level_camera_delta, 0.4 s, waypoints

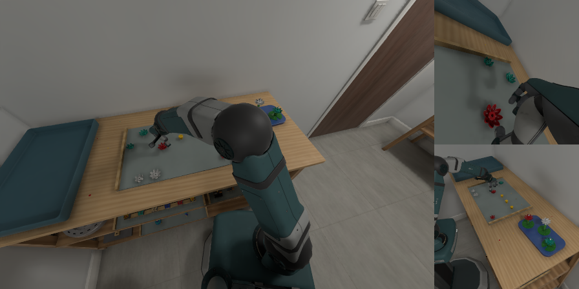R -272 567 447, 3 100 4, -77 0 64, 32, tips 15 14 109, 16 79 109, 6 43 74. Camera 615, 0 80 61, 100 0 0

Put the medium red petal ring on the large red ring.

R492510496500500500501t500500500i500500500m500500499
